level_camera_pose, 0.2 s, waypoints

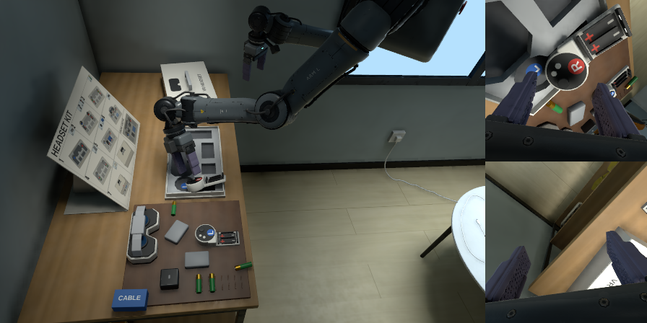R 98 682 1117, 0 100 0, -56 0 -83, 94. L -112 802 690, 34 82 -46, 66 -56 -51, 69. Base. Camera 882, 6 73 68, 100 -8 0
R525671529500600500444500417094 L472700423534582454566444449069 B500500500

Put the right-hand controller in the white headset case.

R525670529 L474707419533582454566445449069
